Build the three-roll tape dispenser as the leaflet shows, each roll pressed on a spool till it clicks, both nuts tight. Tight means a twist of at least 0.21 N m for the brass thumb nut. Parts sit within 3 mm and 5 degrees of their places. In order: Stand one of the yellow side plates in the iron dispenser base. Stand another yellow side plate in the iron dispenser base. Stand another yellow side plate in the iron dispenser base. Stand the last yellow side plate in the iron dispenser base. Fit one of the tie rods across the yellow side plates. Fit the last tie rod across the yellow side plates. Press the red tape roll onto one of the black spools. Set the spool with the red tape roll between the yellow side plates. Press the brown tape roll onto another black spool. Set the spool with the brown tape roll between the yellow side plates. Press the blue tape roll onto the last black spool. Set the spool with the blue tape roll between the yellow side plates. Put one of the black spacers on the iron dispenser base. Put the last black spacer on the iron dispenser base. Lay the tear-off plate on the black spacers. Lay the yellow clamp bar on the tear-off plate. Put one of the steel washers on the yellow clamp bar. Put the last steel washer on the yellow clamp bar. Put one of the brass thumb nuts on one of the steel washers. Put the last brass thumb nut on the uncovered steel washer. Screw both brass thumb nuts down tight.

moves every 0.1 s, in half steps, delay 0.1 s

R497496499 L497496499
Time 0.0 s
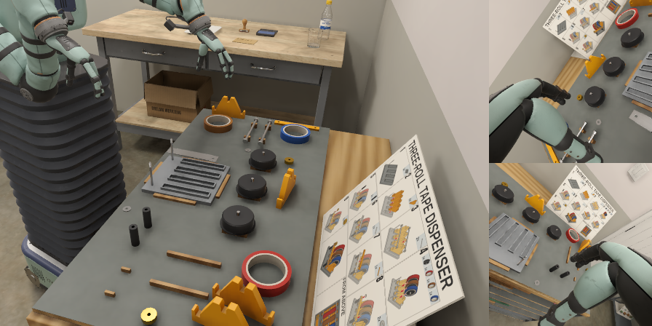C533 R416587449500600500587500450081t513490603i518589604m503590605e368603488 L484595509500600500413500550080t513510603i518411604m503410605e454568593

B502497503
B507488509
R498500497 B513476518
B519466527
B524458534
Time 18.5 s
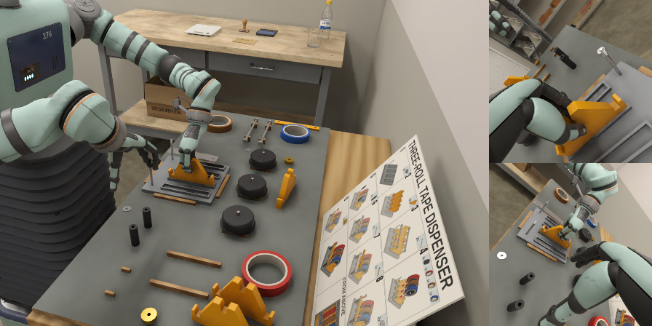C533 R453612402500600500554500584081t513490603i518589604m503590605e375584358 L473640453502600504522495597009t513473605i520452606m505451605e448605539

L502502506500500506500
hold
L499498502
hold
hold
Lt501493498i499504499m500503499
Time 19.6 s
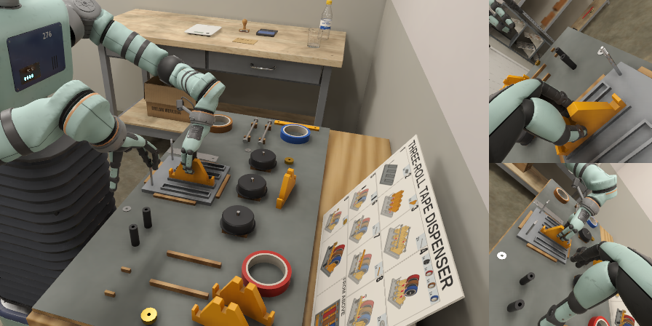C533 R453612402500600500554500584081t513490603i518589604m503590605e375584358 L474640454499600503522497598013t512476605i520450606m506450606e448605538

Lt500505500i500492500m500494500
Lt500503500i500494499
Lt500501500i500496499
L499498502t500498500
L499492502
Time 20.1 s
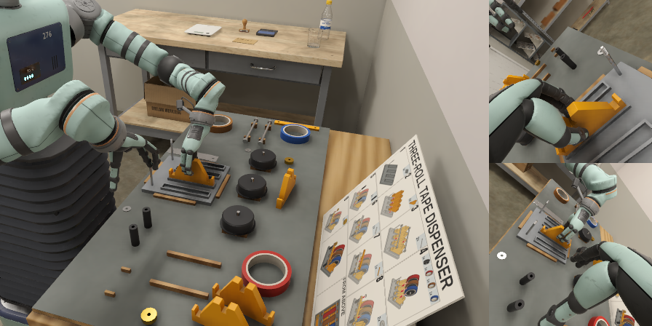C533 R453612402500600500554500584081t513490603i518589604m503590605e375584358 L474641454499600503522497598023t513479605i520444606m506444606e448605538

L499478502
L499462502
L498448501
L498434501
L497424503
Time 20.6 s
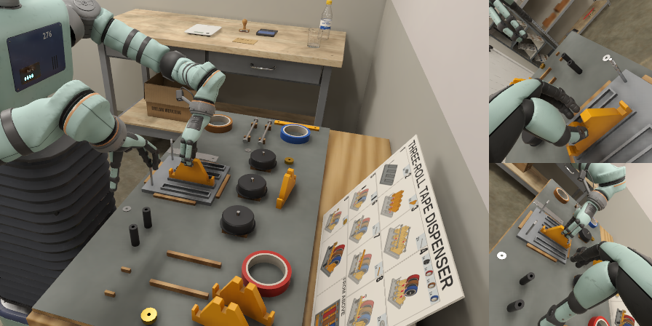C533 R453612402500600500554500584081t513490603i518589604m503590605e375584358 L474632454499600503522497598021t513477605i520443605m506443606e450602539

L497428503
L499444502
L499462502
hold
hold
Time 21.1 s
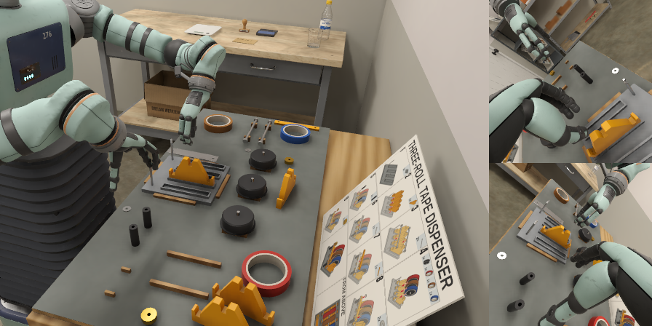C533 R453612402500600500554500584081t513490603i518589604m503590605e375584358 L474617454499600503522497598021t513477605i520443605m506443606e454593539

L499498502
hold
B504500500
B515500500
B526500500
B530500500
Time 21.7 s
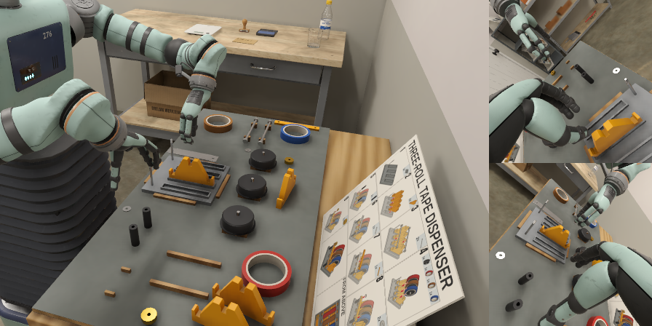C533 R454611401500600500554500584081t513490603i518589604m503590605e378584357 L475617453499600503522497598021t513477605i520443605m506443606e457592538

B525500500
B513500500
hold
hold
hold
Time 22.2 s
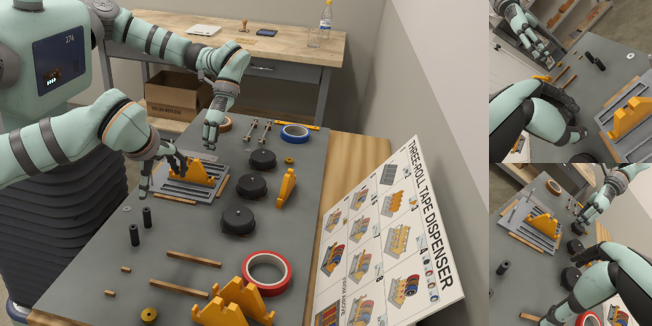C533 R467612398499600500554500584081t513490603i518589604m503590605e387584355 L487618450498600504522497597021t513477605i520443605m506443606e467592536

hold
hold
hold
hold
hold
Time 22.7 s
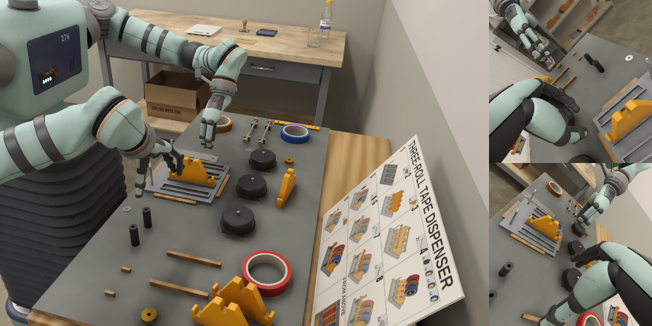C533 R466612398499600500554500584081t513490603i518589604m503590605e388584355 L487618450498600504522497598021t513477605i520443605m506443606e466593535

hold
L507500502500492500500t500502500i500499500m500498500
L521504502500484500500t500504500i500497500m500497500
L532506501498476501500
L538508501498470499500
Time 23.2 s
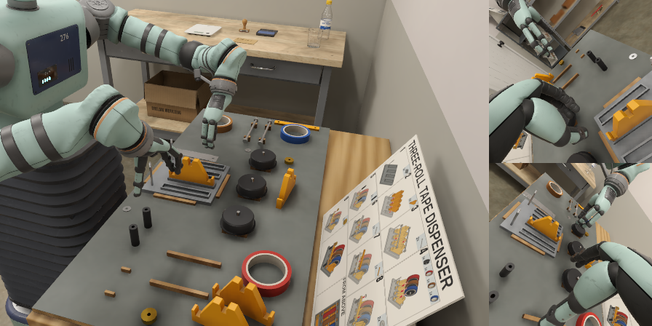C533 R465612399500600500554500584081t513490603i518589604m503590605e388584355 L488618451498600503516497599024t513479605i520443605m506442606e466593536

L542508502499464498500
L544508501499462498500
L544508499499464498500
L546510499499464498500
L546510501498462499500
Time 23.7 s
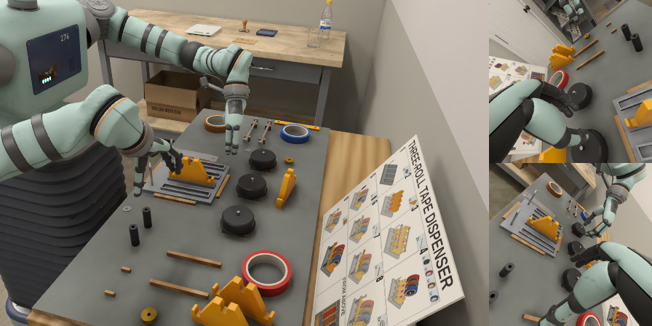C533 R465611399500600500554500584081t513490603i518589604m503590605e388584355 L500621450498600502484497599028t513481605i520441605m506441606e466593535

L546508501499462496500
L544508501499462496500
L544508501499462496500
L544508501499462498500
L546508501499462498500
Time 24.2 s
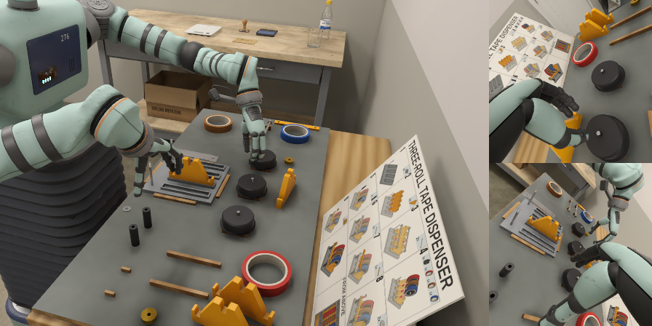C533 R465612399500600500554500584081t513490603i518589604m503590605e388584355 L512625450498600501453498588028t513481605i520441605m506440606e466592532

L546508501499464498500
L544508499499464496500
L544510499499462496500
L544508499499462498500
L544508499501464498500
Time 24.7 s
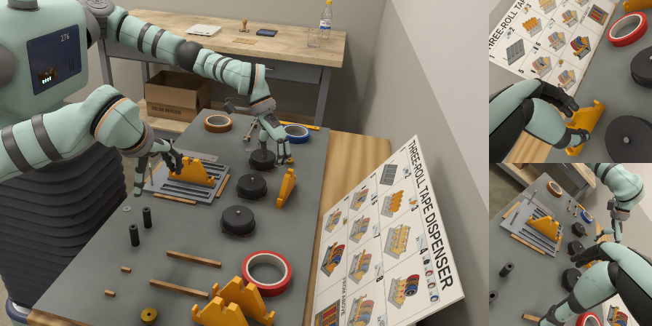C533 R465612399500600500554500584081t513490603i518589604m503590605e388584355 L526628449499600500423499564028t513481605i520441605m506440606e466589524

L542508500501466496500
L530508502499474496500
L518506503499482498500
L507502504501490498500
hold
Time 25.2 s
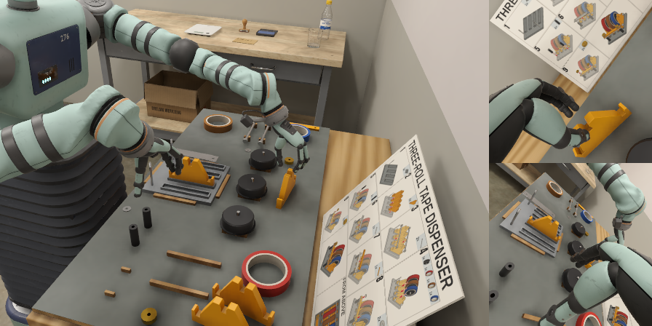C533 R465612398500600500554500584081t513490603i518589604m503590605e388584355 L536632448499600499409500542028t513481605i520441605m506440606e463584511

L497496503
hold
hold
hold
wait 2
L493496504
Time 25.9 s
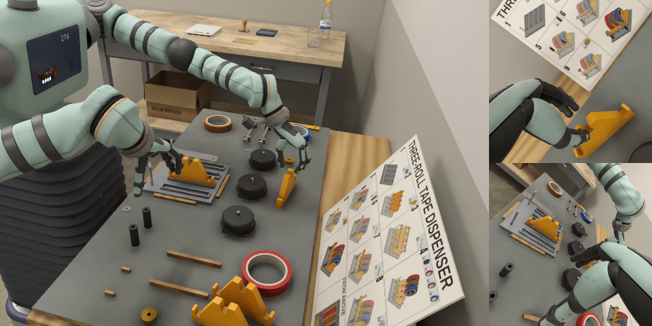C533 R465612399500600500554500584081t513490603i518589604m503590605e388584355 L537632448500600500408500540028t513481605i520441605m506440606e462584510

hold
hold
hold
L497510505498498501500
L498526507
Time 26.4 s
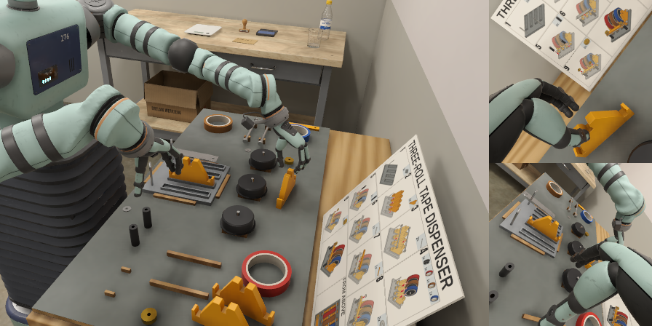C533 R465612399500600500554500584081t513490603i518589604m503590605e388584355 L537632448500600500408500540028t513481605i520441605m506440606e463584511

L495534506
L495536506
L495532506
L495520504
L495508504
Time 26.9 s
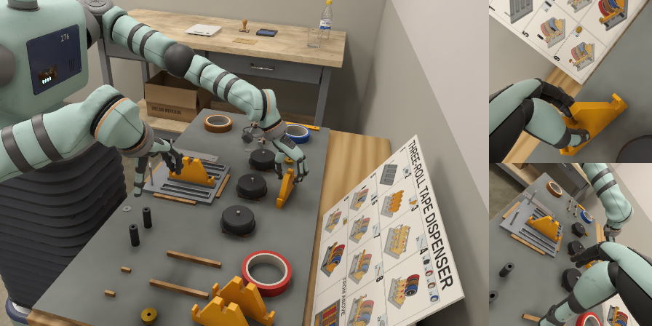C533 R465612399500600500554500584081t513490603i518589604m503590605e388584355 L537642449500600499408500539028t513481605i520441605m506440606e460587507

hold
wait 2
Lt500492500i500505500m500506500
hold
Li500506500m500506500
Lt500494500i500506500m500506500
